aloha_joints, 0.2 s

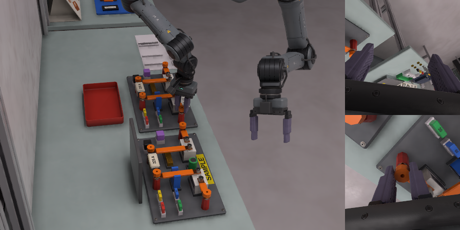R joints 63 -5 -106 80 -72 -24 -27, 319 84 88, 0 0 -100, 38 -92 0, 26. L joints -18 15 20 126 17 -89 -16, 364 505 237, 31 41 -86, -26 90 34, 94. Torso joints 627. Base. Camera 1312 992 1098, -57 -55 -61, -72 69 5
[-0.322, 0.261, 0.354, 2.202, 0.292, -1.550, -0.282, 1.00, 1.102, -0.088, -1.854, 1.398, -1.257, -0.419, -0.474, 0.27, 0.627, 0.000, 0.000, 0.000]

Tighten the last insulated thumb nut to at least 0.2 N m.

[-0.324, 0.261, 0.354, 2.202, 0.292, -1.549, -0.282, 1.00, 1.081, -0.083, -1.828, 1.394, -1.275, -0.442, -0.036, 0.00, 0.628, 0.000, 0.000, 0.000]
